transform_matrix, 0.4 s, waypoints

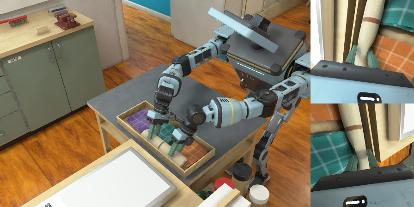R 789 -82 888, 55 14 -82, 83 0 55, 29. L 789 64 890, 48 -15 -86, -87 0 -49, 32. Base. Camera 1403 745 1890, -48 -62 -62, -76 65 -6
right matrix: -0.075 0.833 0.549 0.789 0.990 -0.002 0.138 -0.082 0.116 0.554 -0.825 0.888; gripper: 0.029
left matrix: -0.076 -0.872 0.484 0.789 -0.989 0.005 -0.147 0.064 0.125 -0.490 -0.863 0.890; gripper: 0.032
base: 0.000 0.000 0.000

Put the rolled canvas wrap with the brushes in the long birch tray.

right matrix: -0.077 0.828 0.555 0.793 0.990 -0.003 0.142 -0.083 0.119 0.560 -0.820 0.892; gripper: 0.038
left matrix: -0.074 -0.871 0.485 0.793 -0.989 0.003 -0.145 0.065 0.125 -0.491 -0.862 0.893; gripper: 0.044
